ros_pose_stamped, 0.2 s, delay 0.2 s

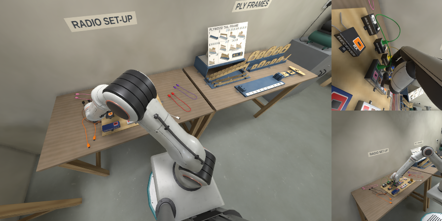R 591 281 50, 14 -62 -77, 99 9 11, 1, tips 25 51 155, 26 82 157, 9 64 89, -15 61 79, -32 60 72. Base. Camera 12 140 714, 57 -15 -81, -25 -97 0
pose: {position: {x: 0.5910, y: 0.2807, z: 0.0500}, orientation: {x: 0.646, y: 0.684, z: -0.187, w: 0.281}}
gripper: {position: 0.0011}
thumb: {thumb_x: 0.0254, thumb_y: 0.0506, thumb_z: 0.1549}
index: {index_x: 0.0259, index_y: 0.0819, index_z: 0.1570}
middle: {middle_x: 0.0095, middle_y: 0.0641, middle_z: 0.0888}
ring: {ring_x: -0.0148, ring_y: 0.0613, ring_z: 0.0790}
little: {little_x: -0.0317, little_y: 0.0601, little_z: 0.0718}
base: {forward: 0.0000, left: 0.0000, turn_left: 0.000}

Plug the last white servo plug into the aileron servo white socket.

pose: {position: {x: 0.5858, y: 0.3052, z: 0.0920}, orientation: {x: 0.646, y: 0.684, z: -0.187, w: 0.281}}
gripper: {position: 0.0077}
thumb: {thumb_x: 0.0244, thumb_y: 0.0458, thumb_z: 0.1549}
index: {index_x: 0.0249, index_y: 0.0871, index_z: 0.1570}
middle: {middle_x: 0.0085, middle_y: 0.0624, middle_z: 0.1026}
ring: {ring_x: -0.0146, ring_y: 0.0580, ring_z: 0.0886}
little: {little_x: -0.0305, little_y: 0.0571, little_z: 0.0797}
base: {forward: 0.0001, left: -0.0001, turn_left: 0.000}
